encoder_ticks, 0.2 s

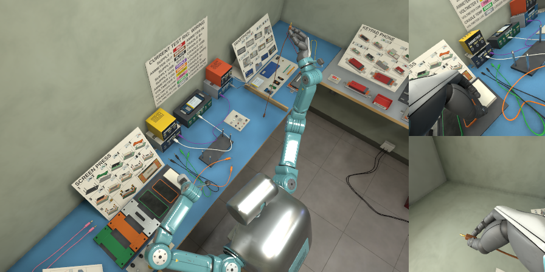R joints 149 60 -36 65 -140 56 -71, 466 -613 697, 79 20 58, 24 -97 0, 1, tips 16 35 124, 16 56 125, 6 45 62. L joints 139 35 -91 119 -97 73 -99, 531 47 137, -3 -17 -98, -98 19 0, 13, tips 15 -27 125, 15 -66 125, 6 -44 75. Torso joints 87. Base. Camera 120 415 1474, 34 -41 -85, -78 -62 -1
3749,2736,1641,2792,454,2690,1242,1,16,35,124,16,56,125,6,45,62,3631,2445,1012,3397,946,2884,917,13,15,-27,125,15,-66,125,6,-44,75,87,0,0,2048

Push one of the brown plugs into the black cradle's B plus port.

3749,2736,1641,2792,454,2690,1242,0,18,42,122,17,49,123,6,45,62,3631,2445,1012,3397,946,2884,918,13,15,-27,125,15,-67,125,6,-44,75,87,0,0,2048
